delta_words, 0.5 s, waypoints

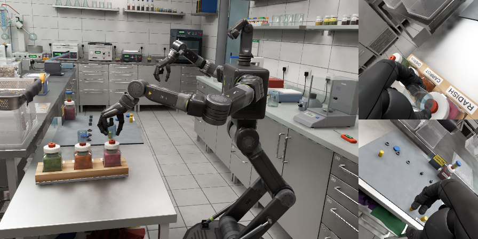R -89 282 1947, 0 100 0, -95 0 -32, 30, tips 15 25 125, 24 69 126, 6 69 125, -10 40 66, -21 39 60. L -255 403 1238, -5 100 7, 100 5 -4, 29, tips 16 -23 124, 24 -66 126, 6 -66 125, -10 -43 56, -22 -42 51. Base. Camera 585, 1 26 96, 100 -5 0

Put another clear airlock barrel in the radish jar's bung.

R right 0 open 1t500500500i500500500m500500500r500501499l500500500 L down 6 close 15t501491498i499506499m500504498r500501500l500500500 B500500500
